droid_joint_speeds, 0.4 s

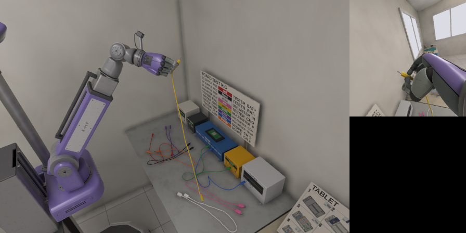R joints 8 137 51 -44 -74 91, 570 -198 774, 84 -21 -49, -13 -97 20, 0, tips 17 38 105, 19 57 104, 7 33 70, -8 28 65, -17 31 57. Torso joints 697. Base. Camera 169 -889 1098, 37 73 -57, 84 -52 -12

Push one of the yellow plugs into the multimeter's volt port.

[-0.60, -0.05, -0.049, -0.25, -0.53, 0.49, 1.00, 0.000, 0.000, 0.000, 0.000, 0.000, 0.000, 0.000, 0.000, 0.000, 0.000, 0.000, 0.000, 0.000, 0.000, 0.000, 0.000, 0.000, 0.000, 0.000]
